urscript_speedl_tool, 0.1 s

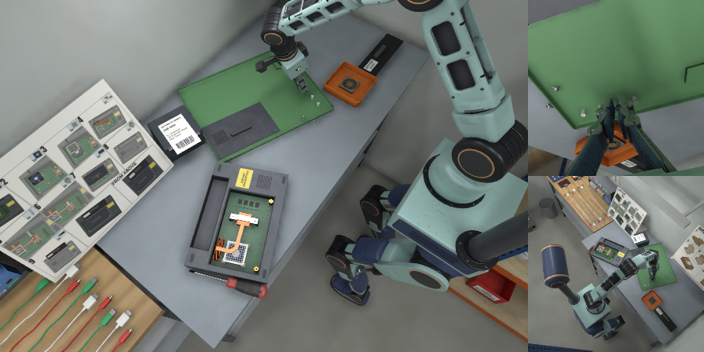R 119 838 740, 32 93 18, -48 0 88, 7. Base. Camera 884, 0 89 45, 100 0 0

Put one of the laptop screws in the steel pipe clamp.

speedl(in_tool([-0.023, 0.009, 0.018, 0.00, 0.00, 0.00]), a=5)
rq_move(255)
set_base([0.000, 0.000, 0.00])
